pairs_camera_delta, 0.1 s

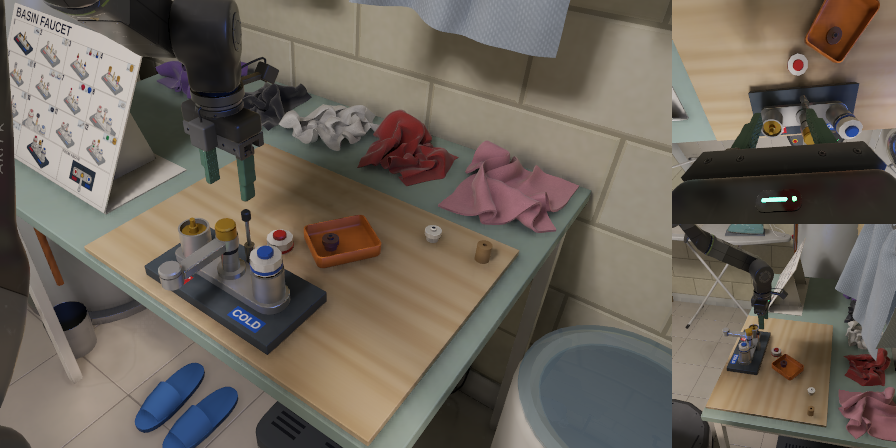R -157 -61 828, -1 79 61, 79 38 -48, 63. Base. Camera 619, 1 -79 -61

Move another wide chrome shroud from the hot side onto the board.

position x=-40 y=+9 z=-15 rotation rx=-0.2 ry=-0.1 rz=+0.1 | base forward=+0 left=+0 turn_left=+0.0
